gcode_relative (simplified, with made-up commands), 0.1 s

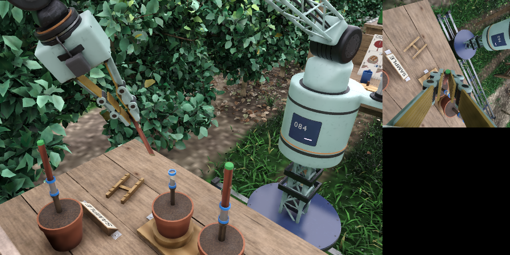R 890 -167 344, -47 12 -88, -69 56 45, 14. Base. Camera 1275 388 698, -64 -58 -51, -68 73 2

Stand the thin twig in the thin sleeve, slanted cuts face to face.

G91 G1 X-1.1 Y15.6 Z10.7 A-5.0 B0.1 C-2.5 S9.0
